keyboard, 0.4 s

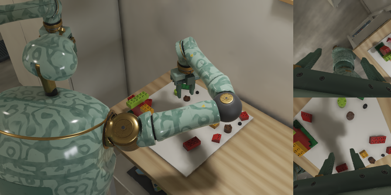R 115 919 1028, 0 100 0, 94 0 34, 43. L -374 786 1132, 0 100 0, 97 0 -25, 110. Base. Camera 1822, -3 67 74, 100 4 0

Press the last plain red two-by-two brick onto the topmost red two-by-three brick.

R> d101 f26 s7 q35
